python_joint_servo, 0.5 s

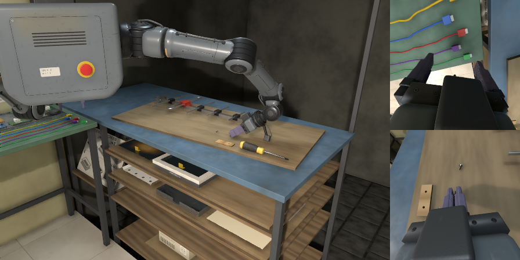R joints 98 124 -136 69 -55 61 -4, 87 -640 34, 59 53 -60, 67 -74 0, 7. L joints 35 -13 -23 74 9 -111 18, 569 13 91, 0 0 -100, 0 -100 0, 94. Torso joints 491. Base. Camera -1044 -26 568, 86 -33 -38, -36 -93 0
right.servo_j([1.717, 2.156, -2.374, 1.202, -0.953, 1.072, -0.069])
right.gripper.move(0.007)
left.servo_j([0.613, -0.227, -0.396, 1.283, 0.149, -1.934, 0.311])
left.gripper.move(0.094)
torso.move(0.491)
base.move(0.000, 0.000, 0.000)

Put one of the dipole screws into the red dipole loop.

right.servo_j([1.619, 2.208, -2.135, 1.402, -0.966, 0.917, -0.167])
right.gripper.move(0.000)
left.servo_j([0.615, -0.227, -0.395, 1.283, 0.148, -1.935, 0.311])
